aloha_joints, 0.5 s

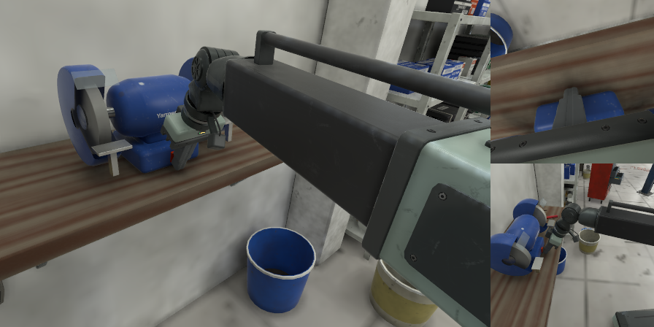R joints -67 238 7 -62 -15, 362 819 961, 8 47 -88, -99 16 0, 0. Torso joints 685. Camera -38 356 1297, 72 51 -48, 61 -78 9
[-1.175, 0.238, 0.124, -1.087, -0.270, 0.00, 0.685]

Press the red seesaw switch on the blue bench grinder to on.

[-1.149, 0.165, 0.165, -1.006, -0.313, 0.36, 0.687]
